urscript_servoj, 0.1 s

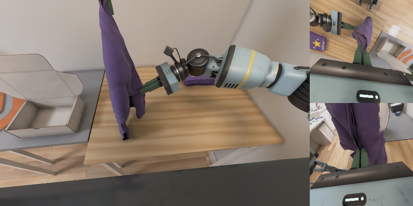R joints 104 37 -91 97 -35 42 -72, 479 9 234, -16 92 -37, 99 16 -1, 2. L joints 148 10 -97 59 -54 110 -116, 506 70 469, -10 -2 -99, -19 98 0, 3. Torso joints 445. Base. Head -5 52. Camera 166 -7 551, 61 -5 -79, -9 -100 0
servoj([1.8131, 0.6518, -1.5816, 1.6854, -0.6022, 0.7402, -1.2500]) # right
rq_move(250) # right
servoj([2.5748, 0.1797, -1.6967, 1.0270, -0.9407, 1.9201, -2.0332]) # left
rq_move(249) # left
set_torso([0.445])
set_base([0.000, 0.000, 0.0000])
set_head([-0.0880, 0.9071])

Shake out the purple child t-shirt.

servoj([1.8267, 0.6533, -1.5907, 1.6875, -0.6095, 0.7428, -1.2388]) # right
rq_move(254) # right
servoj([2.5761, 0.1824, -1.6989, 1.0295, -0.9380, 1.9176, -2.0130]) # left
rq_move(255) # left
set_base([0.000, 0.000, -0.0001])
